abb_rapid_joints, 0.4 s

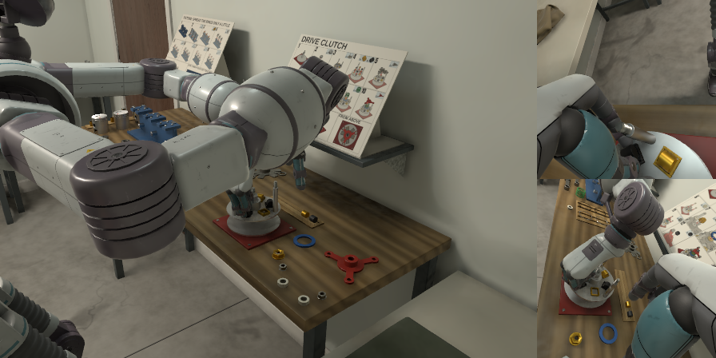R joints 3 93 26 110 119 -68 -43, 559 -453 277, 0 0 -100, 49 87 0, 78, tips 21 -8 153, 25 124 155, 8 57 109. L joints 106 4 -94 89 102 -73 -63, 552 -254 90, 24 11 -96, 78 57 26, 5, tips 21 -40 153, 24 -74 155, 9 -56 79. Torso joints 491. Base. Camera -63 -1185 702, 54 73 -42, 80 -60 0
T_ROB_R: MoveAbsJ [3.2,92.9,26.2,109.8,119.4,-68.1,-42.7], vmax, fine, tool0;
T_ROB_R: g_MoveTo 77.9;
T_ROB_R: Set_thumb [21.2,-7.6,153.5];
T_ROB_R: Set_index [24.7,124.0,154.7];
T_ROB_R: Set_middle [7.7,57.3,109.3];
T_ROB_L: MoveAbsJ [105.9,3.7,-93.5,89.1,102.4,-72.7,-62.9], vmax, fine, tool0;
T_ROB_L: g_MoveTo 4.9;
T_ROB_L: Set_thumb [21.2,-39.8,152.7];
T_ROB_L: Set_index [23.9,-74.3,154.8];
T_ROB_L: Set_middle [8.6,-55.8,79.1];
Set_torso [491.3];
Set_base [0.0,0.0,0.0];

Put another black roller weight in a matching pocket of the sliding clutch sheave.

T_ROB_R: MoveAbsJ [3.2,92.9,26.2,109.8,119.4,-68.0,-42.7], vmax, fine, tool0;
T_ROB_R: g_MoveTo 84.7;
T_ROB_R: Set_thumb [21.1,-13.1,152.2];
T_ROB_R: Set_index [21.1,129.3,152.5];
T_ROB_R: Set_middle [8.2,53.9,92.7];
T_ROB_L: g_MoveTo 0.0;
T_ROB_L: Set_thumb [22.1,-47.8,150.5];
T_ROB_L: Set_index [25.0,-67.0,152.1];
T_ROB_L: Set_middle [8.6,-55.0,79.6];
